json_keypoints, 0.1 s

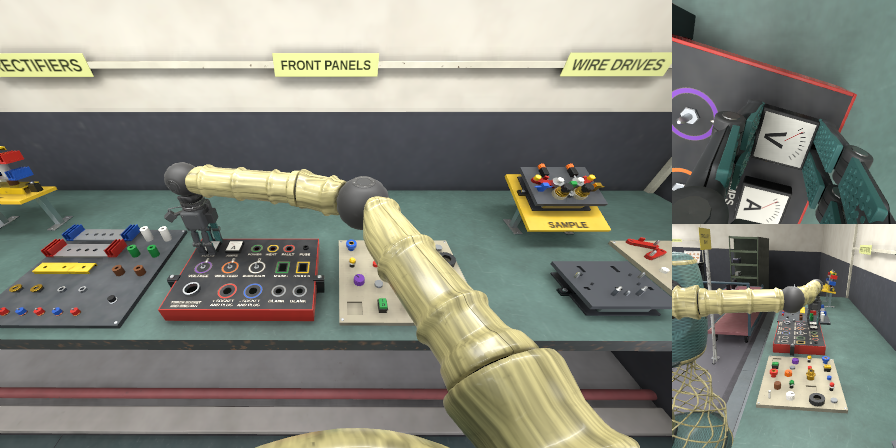R 812 246 870, 0 -1 -100, 98 -21 1, 47. Base. Head -12 38. Camera 123 -18 1430, 77 -16 -61, -21 -98 0
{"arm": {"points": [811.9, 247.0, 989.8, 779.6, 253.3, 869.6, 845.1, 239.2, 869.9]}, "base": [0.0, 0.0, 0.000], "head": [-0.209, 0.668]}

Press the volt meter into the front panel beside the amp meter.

{"arm": {"points": [812.7, 246.3, 991.6, 775.4, 253.8, 871.4, 850.8, 237.5, 871.8]}, "head": [-0.208, 0.668]}
